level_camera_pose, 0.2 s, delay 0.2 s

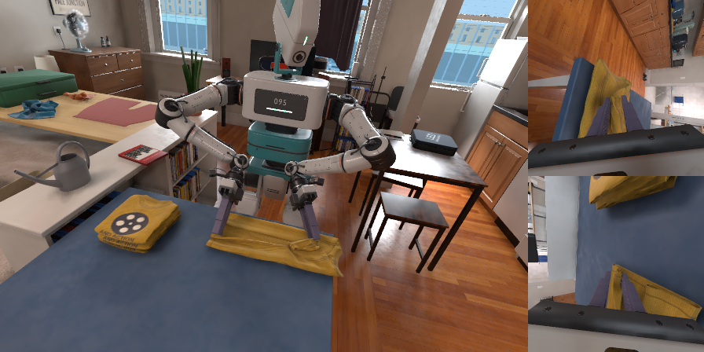R -100 608 643, -19 59 -78, 14 81 57, 26. L 222 605 641, 25 53 -81, 15 -85 -51, 26. Base. Camera 1442, 4 51 86, 100 -9 0
R475652411481559422514581557026 L555651410525553419515415449026 B500500500

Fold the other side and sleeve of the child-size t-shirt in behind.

R476651416481560422515580558026 L554650415526554420514416448026
